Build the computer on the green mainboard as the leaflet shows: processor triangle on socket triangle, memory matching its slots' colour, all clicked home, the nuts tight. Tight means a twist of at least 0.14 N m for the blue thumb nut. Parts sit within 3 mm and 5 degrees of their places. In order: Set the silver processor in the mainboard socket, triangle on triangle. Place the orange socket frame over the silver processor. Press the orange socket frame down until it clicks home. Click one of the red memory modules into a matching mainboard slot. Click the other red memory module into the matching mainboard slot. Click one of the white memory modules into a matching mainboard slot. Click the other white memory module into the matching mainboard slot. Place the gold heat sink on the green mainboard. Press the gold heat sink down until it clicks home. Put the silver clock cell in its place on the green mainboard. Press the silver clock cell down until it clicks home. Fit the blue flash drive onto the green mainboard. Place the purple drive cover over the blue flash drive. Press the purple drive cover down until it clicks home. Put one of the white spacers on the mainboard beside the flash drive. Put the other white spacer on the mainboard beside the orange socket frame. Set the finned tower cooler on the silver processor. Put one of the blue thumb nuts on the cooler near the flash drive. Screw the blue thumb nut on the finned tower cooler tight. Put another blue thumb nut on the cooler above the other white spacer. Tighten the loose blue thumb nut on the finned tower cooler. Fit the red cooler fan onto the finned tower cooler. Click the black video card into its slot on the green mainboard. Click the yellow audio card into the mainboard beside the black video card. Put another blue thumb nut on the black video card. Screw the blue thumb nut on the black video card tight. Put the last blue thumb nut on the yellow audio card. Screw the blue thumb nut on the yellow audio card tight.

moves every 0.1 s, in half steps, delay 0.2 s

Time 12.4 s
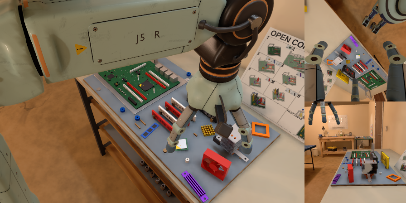C546 R522599327500600500416500554142t500418647i571541647m429541647e443539292

hold
B503502495
B512508482
B524515464
B535522449
B542525439
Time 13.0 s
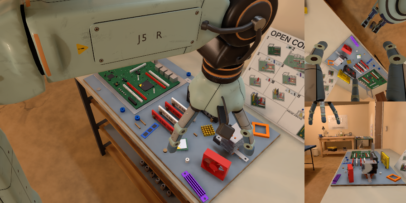C546 R524598327500600500419500559142t500418647i571541647m429541647e443539298

B545526436
B542525439
B537523445
B528518457
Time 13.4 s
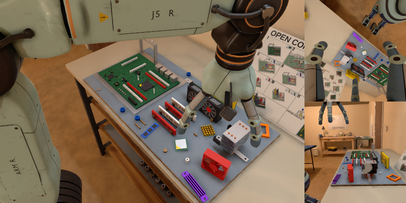C546 R533599335500600500433500574142t500418647i571541647m429541647e446539320

B517510474
hold
hold
hold
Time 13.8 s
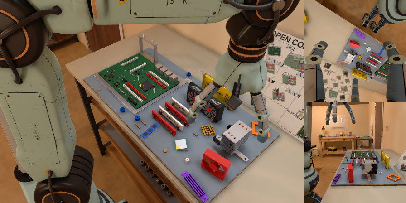C546 R536599337499600499438500579142t500418647i571541647m429541647e450539329

hold
hold
hold
hold
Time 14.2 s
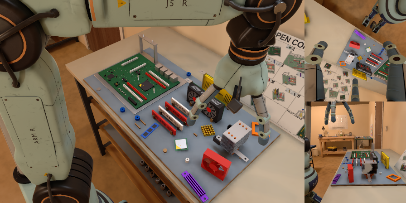C546 R536599336500600500438500578142t500418647i571541647m429541647e449539329

hold
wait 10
R499498503500502500500t500508500i493496500m507496500
R496496506500504500500t500512500i490494500m510494500
R493502513500508500500t500511500i490495500m510495500
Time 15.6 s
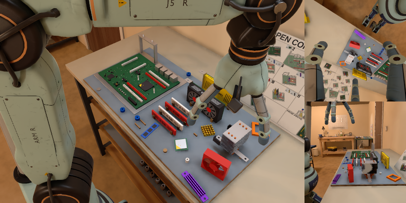C546 R536598337500600500438500579142t500420647i569540647m431540647e449539329

R490508516500510500500t500508499i491495499m509495499
R489518519500512500500t500506500i491495500m509495500
R489526519500514500500t500505500i491494500m509494500
R489534519500512500500t500506500i490494500m510494500
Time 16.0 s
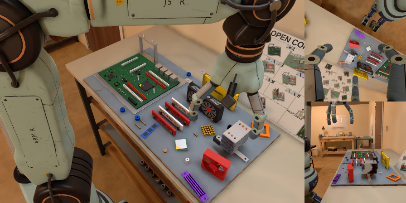C546 R534600339500600499443500582117t500432647i557533647m443533647e448539328

R489540519502512499500t500507500i490494500m510494500
R488544520502512499500t500508500i490494500m510494500
R487546518500514500500t500508500i490494498m510494498
R489548519500514500500t500508500i490494494m510494494
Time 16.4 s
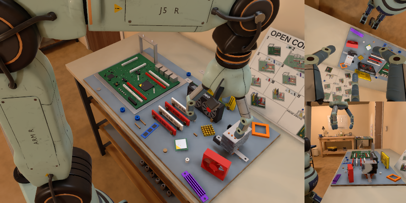C546 R532608344500600500451500587094t500440647i546526647m454526647e446539327

R489552519500512500500t500508500i490494490m510494490
R489552519500512500500t500509500i490494488m510494488
R489550519502512499500t500511495i496498494m504498494
R489552519502512499500t500512491i497498495m504498495
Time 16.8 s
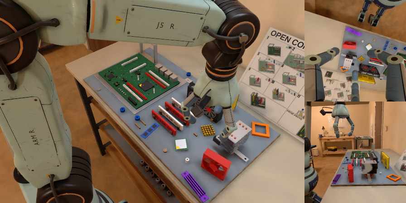C546 R529620348500600499461501592063t500452647i531517637m469517637e447539327

R488554517500512500500t500512488
R488554517500512500500t500510493i496498497m504498497
R489552519502512499500t500512498i487493493m513493493
R489554519502514499500t500499501i500501500m499500500
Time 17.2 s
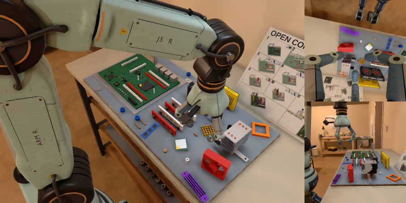C546 R527632352500600499470501595047t500467635i527515632m473515632e449539327

R489554519501514502500t500499497i502501501m498501501
R489552519501512502500t500496497i507504503m493504503
R488552520500512500500t500499498
R488554520500512500500t500500499i502501501m498501501
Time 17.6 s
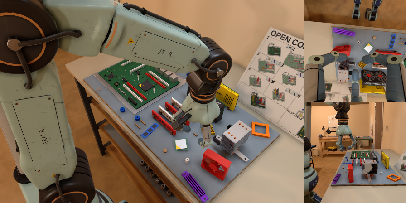C546 R525642356499600500479500598043t500469634i525514631m475514631e454539328

R489554519502512499500
R489552519502512499500
R489550519500512500500
R489548519500512500500
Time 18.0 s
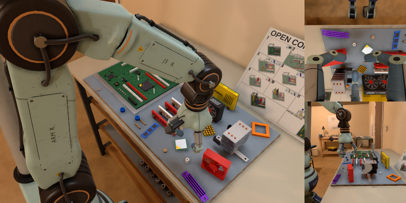C546 R522656361500600500489500599047t500469633i528516632m473516632e459540331

R489548519502512499500
R488546517502512499500
R488542517500512500500
R490538516500512500500
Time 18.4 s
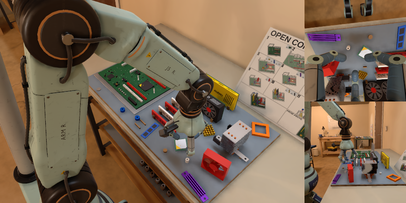C546 R519666365500600500499500600047t500469633i528516632m473516633e465542335

R492532515502510499500
R494522510502506499500
R496514506500504500500
hold
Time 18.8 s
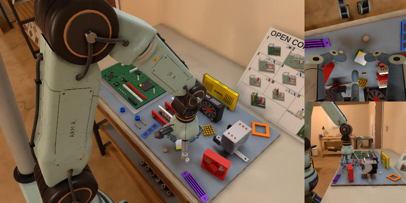C546 R518673368500600500506500600047t500469633i528516632m473516633e470544338

R500502500
hold
R500500500
hold
hold
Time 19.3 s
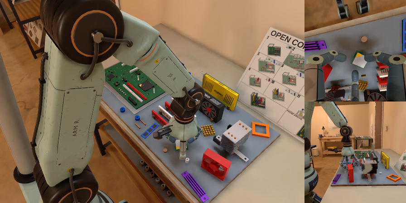C546 R517674368500600500507500600047t500469633i528516632m473516633e470544339

hold
R500486500501500497500
R497476499504500494500
R495490498507498487500
R495510498510498484500
R496510500505498488500
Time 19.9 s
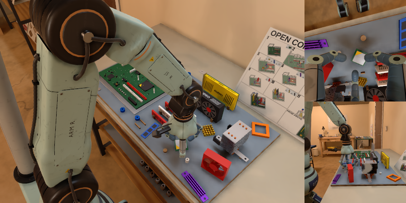C546 R517672368505600503506497600047t500469633i528516632m473516633e466543336

hold
R500500500
hold
hold
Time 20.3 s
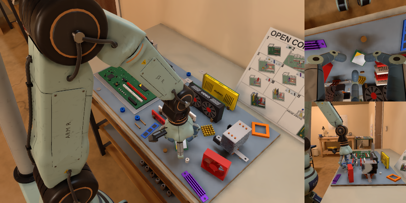C546 R517673368510599505505494600047t500469633i528516632m473516633e465542335

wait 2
R502502499501500502500
R503508501502498504500
R504510500502498504500
R503510501
R500510500
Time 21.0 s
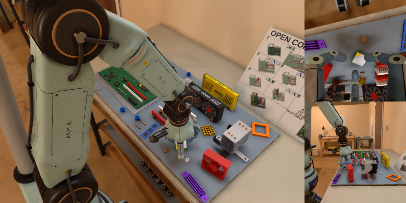C546 R517674368509599506504494600047t500469633i528516632m473516633e467543336

R500510500
R503510501
R501510502
R501510502
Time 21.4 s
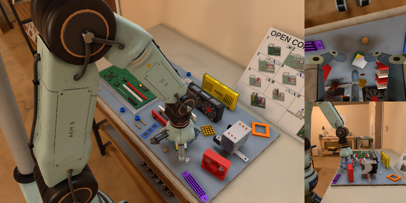C546 R517676368508599506504494600047t500469633i528516632m473516633e469544338

R500510500
R500510500
R500506500
R500504500
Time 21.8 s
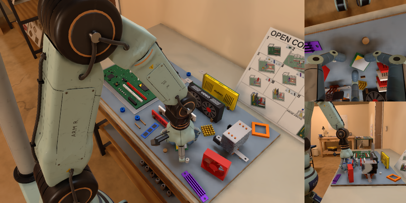C546 R517679368508599506504493600047t500469633i528516632m473516633e470544339

R500504500
R500500500
hold
hold
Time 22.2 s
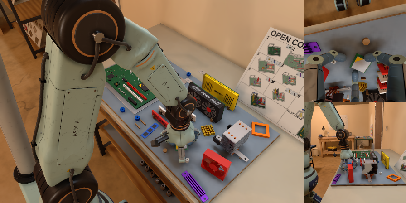C546 R517679369508599506504493600047t500469633i528516632m473515632e471545339

hold
hold
hold
Rt500502500i497498500m503499501
R501500502t500504500i496498500m504498500
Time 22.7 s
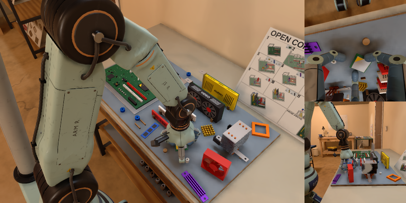C546 R517679369508599506504493600047t500469633i528516632m473515632e471545339

Ri496498500m504498500
R499500503t500505500i498499500m504498500
R500498504t500502499i497499499m502499499
Rt500503498i494497497m505498497
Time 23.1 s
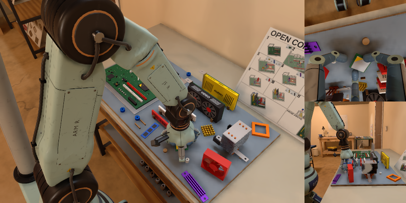C546 R517679369508599506504493600040t500473633i525514633m476514633e471545339

Rt500503498i492496496m507497496
hold
Rt500502499
hold
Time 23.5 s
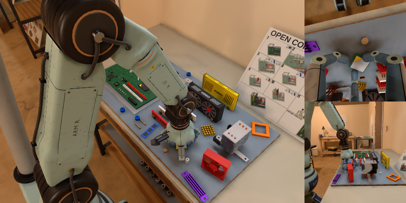C546 R517679369508599506504493600036t500477631i525512632m476512632e471545339

R500498500
R500486500
R500474500
R500466500
R498464505500502500500
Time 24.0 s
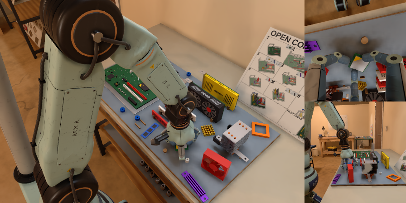C546 R518677369508599506504493600035t500478630i525512632m476511632e468544337

R489466526499508503500
R478472549500516504500
R466478578500526504500
R456484599500534504500
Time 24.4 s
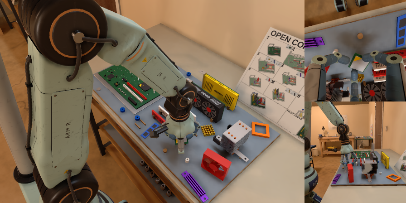C546 R516669373508600506509494599035t500478630i525511632m476511632e464542335

R452488609501536506500
R453492611501538506500
R453498607501538506500
R451500610501538506500
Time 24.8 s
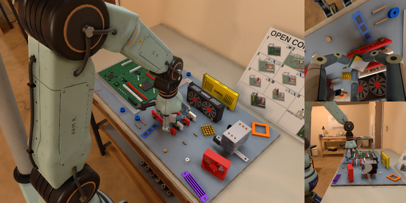C546 R507666395506600503533495594035t500478630i525511632m476511632e466544343

R452502609501538506500
R451506610501538506500
R452508609501536506500
R455510606500536504500
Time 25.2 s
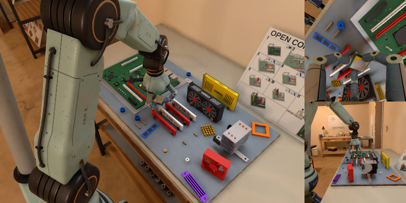C546 R496666419503600501560497580035t500478630i525511632m476511632e468550357

R458516598502534504500
R464520583502528504500
R474518558501520502500
R485514532501512502500
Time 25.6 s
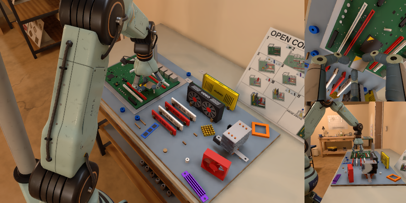C546 R486669443501600500580500560035t500478630i525511632m476511632e468559372

R494508514
hold
hold
hold
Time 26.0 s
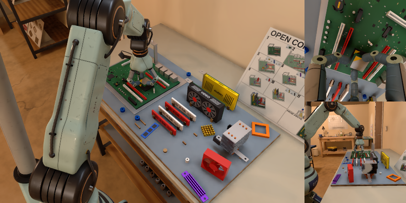C546 R484671447500600500583500556035t500478630i525511632m476511632e467561376

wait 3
R502500499
R504502500500502500500
R504506500
R502508499
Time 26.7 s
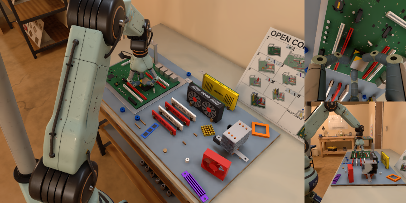C546 R484671447500600500583500555035t500478630i525511632m476511632e468561376

R500508500
R500508500
R500510500
R500510500
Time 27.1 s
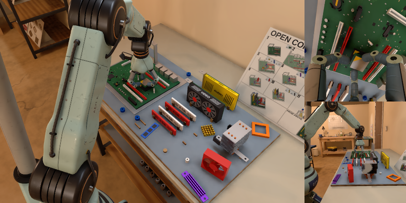C546 R484673447500600500583500555035t500478630i525511632m476511632e468562376

R500508500
R500508500
R500508500
R500506500
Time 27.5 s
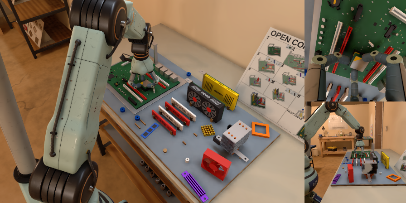C546 R484675447500600500583500555035t500478630i525511632m476511632e468563377

R500504500
R500504500
R502506499
R502506499
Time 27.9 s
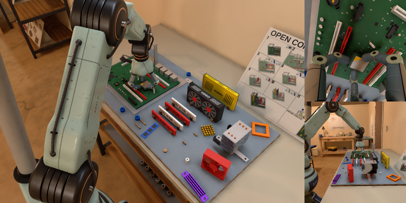C546 R484676447500600500583500555035t500478630i525511632m475511632e468563378

hold
R500500500
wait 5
R499498498t500499500i494500497m506499497
Rt500496502i497501499m503501499
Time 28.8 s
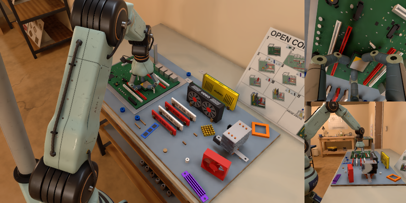C546 R484676447500600500583500555035t500478630i525511632m476511632e468563378

Rt500493502i501504500m499504500
Rt500493502i502504501m498504501
Rt500495501i502505501m497504501
Ri501503501m498502501
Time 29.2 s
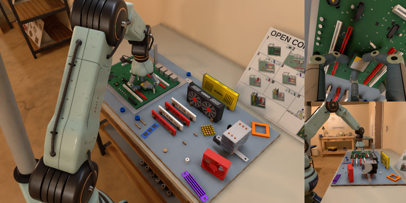C546 R484676447500600500583500555041t500471632i526513632m475514632e468563378

R500498500i500501500
R500488500
R500476500
R500460500
